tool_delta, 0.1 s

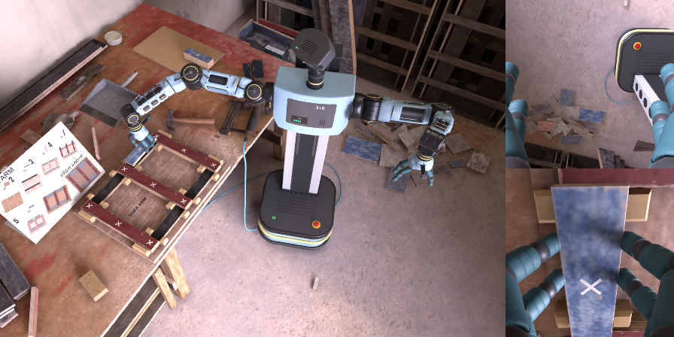R -518 1514 1238, 4 100 6, 85 0 -53, 43, tips 18 -29 130, 19 30 131, -19 30 131, -19 -29 130. L 601 1339 928, 0 100 0, -98 0 19, 112, tips 19 66 131, 19 -66 131, -19 -66 131, -19 66 131. Base. Camera 2382, -1 81 59, 100 1 0

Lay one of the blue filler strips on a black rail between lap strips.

R494500508500499500485t501533485i500449469m500449470r500548471 L500500500 B500500500
